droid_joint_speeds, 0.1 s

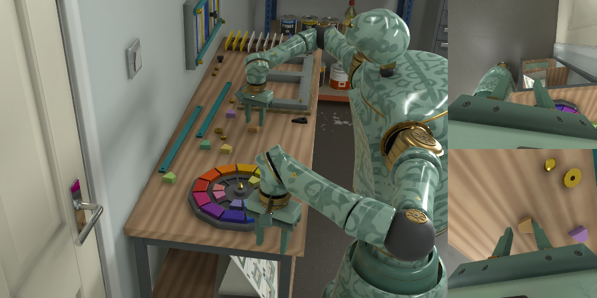R joints 109 80 -105 117 -124 97 -52, 437 -397 47, 1 -1 -100, 87 -49 1, 41. L joints 120 76 -98 121 136 -116 144, 432 356 147, 0 0 -100, 87 -49 0, 48. Torso joints 208. Base. Camera 528 1282 973, 1 -85 -53, -100 -1 -1

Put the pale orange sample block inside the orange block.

[-0.02, 0.03, 0.00, -0.05, 0.01, -0.03, -0.07, 0.62, 0.00, 0.00, 0.00, 0.01, 0.00, 0.00, 0.01, 0.57, 0.000, 0.000, 0.000, 0.00]
